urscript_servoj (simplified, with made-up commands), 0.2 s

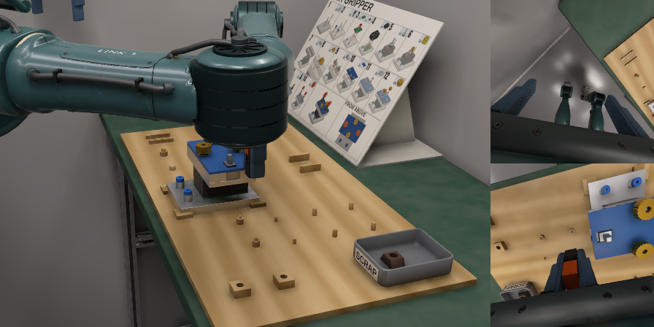R joints 96 80 -94 115 -89 90 -110, 380 -375 105, 1 0 -100, 57 82 0, 17. L joints 116 35 -98 87 -70 98 -128, 489 169 255, 0 0 -100, 0 -100 0, 110. Torso joints 328. Base. Camera -336 -853 484, 75 52 -40, 57 -82 1
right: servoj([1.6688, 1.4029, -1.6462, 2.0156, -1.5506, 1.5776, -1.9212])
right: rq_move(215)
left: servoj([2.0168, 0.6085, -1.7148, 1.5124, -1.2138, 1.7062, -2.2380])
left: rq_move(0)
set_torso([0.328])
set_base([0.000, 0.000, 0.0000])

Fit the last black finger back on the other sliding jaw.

right: servoj([1.6929, 1.2885, -1.6065, 1.9958, -1.5103, 1.6252, -1.8207])
right: rq_move(231)
set_base([0.000, 0.000, -0.0001])
